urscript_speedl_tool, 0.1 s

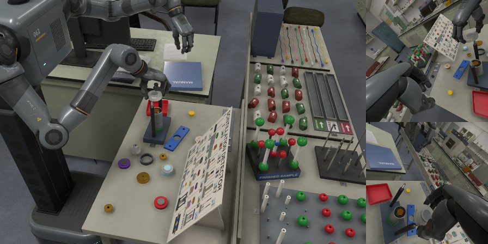R -97 708 979, 0 100 0, 88 0 47, 49, tips 16 13 123, 26 78 124, 6 78 124, -14 42 56. L 4 650 1236, 0 100 0, -63 0 77, 24, tips 17 -26 123, 25 -67 124, 6 -67 125, -13 -40 67. Base. Camera 958, 1 66 75, 100 -2 0

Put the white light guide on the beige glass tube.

speedl(in_tool([0.114, 0.068, 0.172, -0.01, 0.04, -0.27]), a=5) # right
rq_move(165) # right
set_thumb([0.000, 0.000, 0.000]) # right
set_index([0.000, 0.000, 0.000]) # right
set_middle([0.000, 0.000, 0.000]) # right
set_ring([0.000, 0.000, 0.000]) # right
speedl(in_tool([0.000, 0.000, 0.000, 0.00, 0.00, 0.00]), a=5) # left
rq_move(191) # left
set_thumb([0.000, 0.000, 0.000]) # left
set_index([0.000, 0.000, 0.000]) # left
set_middle([0.000, 0.000, 0.000]) # left
set_ring([0.000, 0.000, 0.000]) # left
set_base([0.000, 0.000, 0.00])
